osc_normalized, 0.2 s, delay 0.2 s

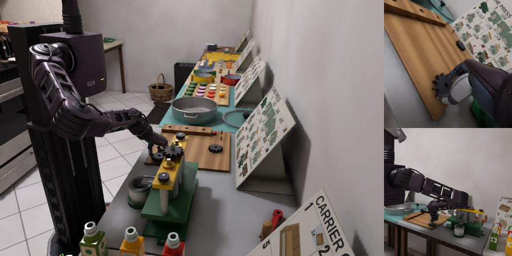R 394 0 845, 0 0 -100, 77 64 0, 26, tips 13 12 104, 13 65 105, 6 37 57, -8 34 51, -17 33 46. Base. Camera 863 -798 1408, -35 83 -43, 92 39 2

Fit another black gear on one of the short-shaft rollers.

[-0.002, 0.001, 0.013, 0.000, 0.000, 0.000, 0.71, 0.000, 0.000, 0.000, -0.003, 0.006, 0.000, 0.000, 0.000, 0.000, 0.000, 0.000, 0.000, 0.000, 0.000, 0.000, 0.000, 0.000, 0.000]
